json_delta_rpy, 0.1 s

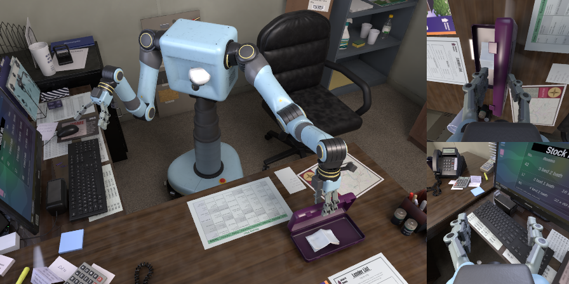R 564 -240 220, 87 0 -49, 0 -100 1, 104. L 538 681 133, 11 12 -99, -70 -69 -16, 40. Camera 1236 616 999, -67 -31 -68, -40 92 -2

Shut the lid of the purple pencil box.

{"left": {"position": {"x": 2.2, "y": 2.2, "z": -5.8}, "rotation": {"roll": -0.3, "pitch": 0.4, "yaw": -0.1}, "grip": 0.50}}
